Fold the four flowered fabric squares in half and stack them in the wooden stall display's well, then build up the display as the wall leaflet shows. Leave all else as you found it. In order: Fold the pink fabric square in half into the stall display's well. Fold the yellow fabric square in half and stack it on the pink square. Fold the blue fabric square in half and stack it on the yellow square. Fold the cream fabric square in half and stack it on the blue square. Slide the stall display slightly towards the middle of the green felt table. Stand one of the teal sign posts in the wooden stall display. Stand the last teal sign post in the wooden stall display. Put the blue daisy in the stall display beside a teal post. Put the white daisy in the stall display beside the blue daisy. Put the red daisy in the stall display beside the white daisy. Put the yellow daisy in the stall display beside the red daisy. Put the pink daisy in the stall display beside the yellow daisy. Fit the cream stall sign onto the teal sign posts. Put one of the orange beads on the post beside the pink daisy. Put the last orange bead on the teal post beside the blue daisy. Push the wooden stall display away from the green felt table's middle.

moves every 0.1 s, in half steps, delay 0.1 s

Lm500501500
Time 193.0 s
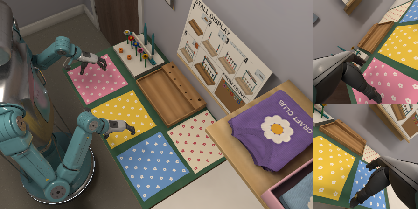C559 R462813397500600500597500525096t515488623i521606624m504606625e406798335 L425815486500600500403500475096t515512623i521394624m504394625e346811491

R497500509t500506501i500494501m500494500 L499500504t500494501i500506501m500506500
R492500524500498500500t500511501i500489501m500488500 L495500509500498500500t500489501i500511501m500512500e495498517
R487500541500496500500t500511501i500488501m500488500 L493500516500496500500t500488501i500512501m500512500e492496534
R482502556500494500500t500512500i500488500m500488500 L490502522500494500500t500487500i500512500m500512500e488494535
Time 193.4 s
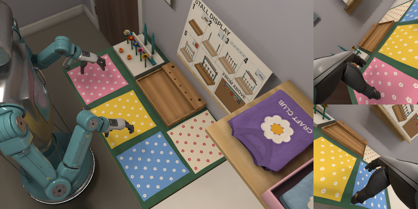C559 R461813401500600500596500526086t515496624i521597626m504598625e406798336 L424815488500600500404500474086t515504624i521403626m504402625e345811493

R478504569500494500500t500512500i500489500m500488500 L487502529500494500500t500488500i500511500m500512500
R474504580500494500500t500512500i500489500m500488500 L486506533500494500500t500488500i500511500m500512500
R472506584500492500500t500505500i500498500m500498500 L488510535500492500500t500494500i500502500m500502500
R472508582500492500500t501517498i500490499m500495499 L490508526t501483498i500510499m500505499
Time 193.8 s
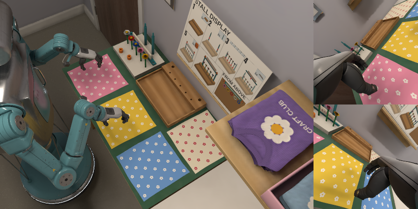C559 R456814416500600500595500531059t515510624i521583626m504584625e408802348 L422815494500600500405500469058t515490624i521417626m504417625e342810498

R478508561500494500500t500503500i500497500m500497500 L496504511500496500500t500498500i500503500m500503500
R489504528t500510499i500492499m500494499 Lt500490499i500509499m500507499
Rt499495500i500502500m500499500 Lt499506500i500498500m500501500
Rt500496500 Lt500504500
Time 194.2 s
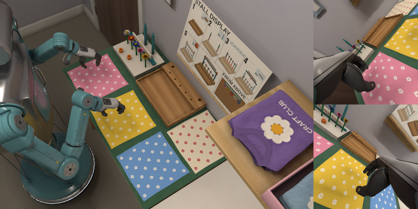C559 R452815426500600499594500534045t515519624i521577625m504580625e409803358 L421816496500600500406500467044t515481624i521423625m504421625e339809499

Lm500498501
R501500504
R499502514500498500500 L499504504
R497506531500496500500 L499508508500498500500
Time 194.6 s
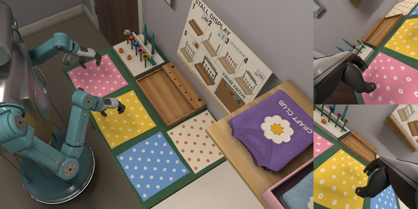C559 R452815426500600500594500534052t515514624i521580625m504581625e409803358 L421816496500600500406500467051t515486624i521420625m504419625e339809499

R496510547500494500500 L498514513500496500500
R492512560502494500500 L497518515500494500500
R489518573502492500500 L493524519500492500500
R486524580500492500500 L492526524500492500500
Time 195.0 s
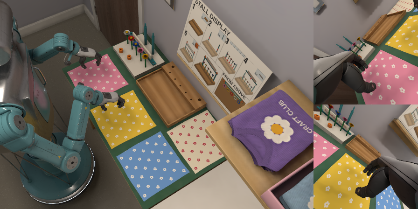C559 R451817437500600500593500538052t515514624i521580625m504581625e410804364 L420819499500600500407500464051t515486624i521420625m504419626e337809499

R484528580500492500500e501496553 L488530526500492500500
R479530577502490500500 L487532529500490500500
R476532573502490500500 L485534529500490500500
R472534570502490500500 L483534531500492500500
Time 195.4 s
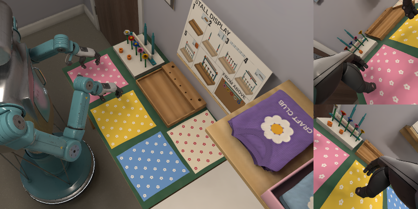C559 R447824454500600500590500544052t515514624i521580625m504581625e410803376 L418826505500600500409500457051t515486624i521420625m504419626e331808499

R469536566500492498500e494496538 L482536534500492500500
R466540563500492500500e511488528 L480536534500490500500
R469542556502494500500e522484522 L479536532500492500500
R474540547502494500500e526482520 L481534530500494500500
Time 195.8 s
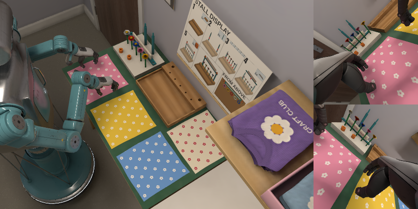C559 R442830466500600499587500549052t515514624i521580625m504581625e409802384 L415832511500600500412500453051t515486624i521420625m504419626e324806499

R478536538502494500500e522482519 L483528527502494500500
R483530529e517484515 L484522525502494500500
R486522523500496502500e511488514 L487518519500496500500
R489516516e508492511 L492514514
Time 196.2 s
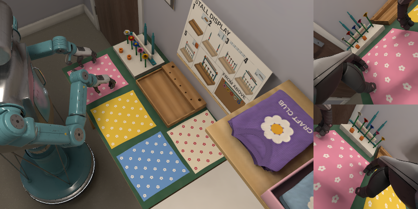C559 R436839475500600500585500552052t515514624i521580625m504581625e413798388 L410839517500600500414500448051t515486624i521420625m504419626e318804499

L497506507500498500500
hold
R500500500
L500500500
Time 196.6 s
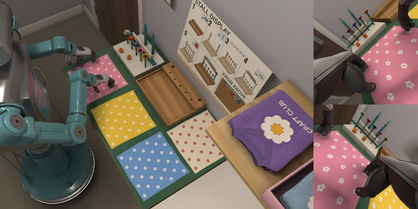C559 R435840477500600500585500553052t515514624i521580625m504581625e414797390 L410840518500600500415500447051t515486624i521420625m504419626e317804499

hold
R500502500 L500504500
R500508500502500498500e508498497 L500508498
R500514500e511496496 L500512498502500498500
R502516498502500498500e509494496 L500514500
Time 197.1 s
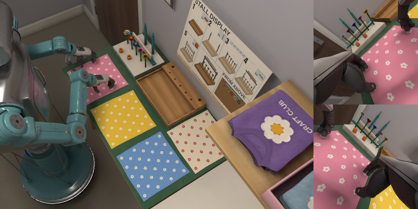C559 R435841477500600501585499553052t515514624i521580625m504581625e415797390 L410841518500600500415500447051t515486624i521420625m504419626e317804499

R500512500e508494499 L500514500502500498500
R500510500e510494500 L500512500
R500508500e508496501
R500502500500500498500
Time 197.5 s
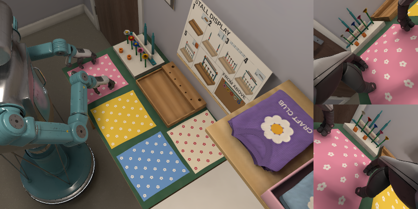C559 R435844477501600501585498553052t515514624i521580625m504581625e417796389 L410844518501600501415502448051t515486624i521420625m504419626e316804498

R500500500
L498502498
hold
hold
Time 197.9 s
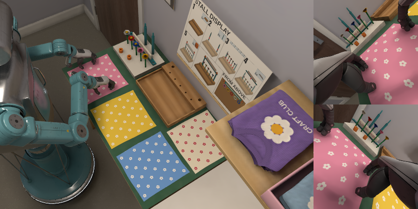C559 R436844477502600501585497553052t515514624i521580625m504581625e417795389 L410844518501600501415502447051t515486624i521420625m504419626e316804497

R500502500 L500502502
R500506500 L500504502
R500508500 L502506500
R500506500 L500508500
